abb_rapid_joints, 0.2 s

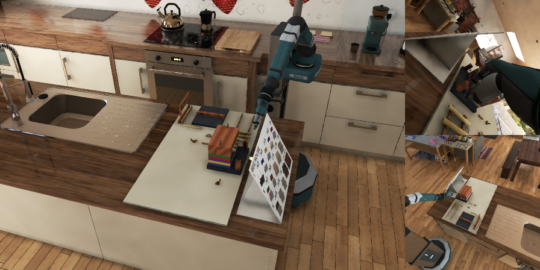R joints 96 42 93 -10 -16, -10 -702 131, -20 -31 -93, 12 -95 29, 6, tips 15 31 125, 15 62 125, 6 44 75. Torso joints 718. Base. Camera 444 -2218 1227, -36 72 -59, 90 44 -2
MoveAbsJ [96.1,42.1,92.7,-10.4,-16.2], vmax, fine, tool0;
g_MoveTo 6.3;
Set_thumb [14.7,31.4,124.6];
Set_index [15.4,61.7,125.4];
Set_middle [6.4,43.7,74.5];
Set_torso [717.9];
Set_base [0.0,0.0,0.0];

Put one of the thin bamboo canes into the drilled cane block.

MoveAbsJ [95.5,40.8,94.9,-1.2,-13.6], vmax, fine, tool0;
Set_thumb [14.7,31.1,124.6];
Set_index [14.8,61.8,125.4];
Set_middle [6.4,43.1,74.0];
Set_base [0.1,0.0,0.0];
